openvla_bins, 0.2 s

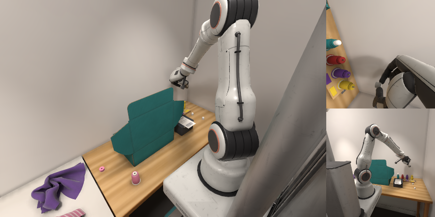R 141 -164 1093, 43 35 83, -81 -26 53, 4, tips 25 48 155, 26 82 156, 9 64 89, -15 61 80, -31 59 72. Base. Camera 675, -1 -85 -53

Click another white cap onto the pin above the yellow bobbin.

141 135 150 138 105 115 0 128 128 128 128 128 128 128 128 128 128 128 128 128 128 128 128 128 128
